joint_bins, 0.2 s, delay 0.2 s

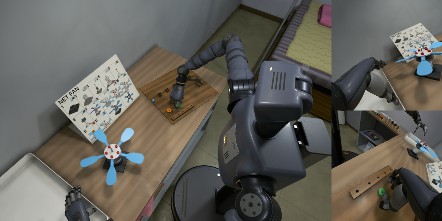R joints -14 92 -29 97 140 -48 -99, 306 -425 35, -12 7 -99, 32 95 2, 21, tips 17 22 107, 17 72 108, 6 43 74, -10 40 66, -21 39 60. L joints 48 41 -46 64 120 -46 -56, 668 213 151, 16 -54 -82, -67 55 -50, 96, tips 15 12 123, 21 -106 124, 4 -106 125, -13 -107 122, -28 -104 102. Torso joints 723. Base. Camera 358 361 1088, 2 -57 -82, -99 -11 5

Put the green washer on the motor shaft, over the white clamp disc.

128 128 128 127 128 128 127 54 128 128 128 128 128 128 128 128 128 128 128 128 128 128 128 128 128 128 128 128 128 128 255 128 128 128 128 128 128 128 128 128 128 128 128 128 128 128 128 128 128 128
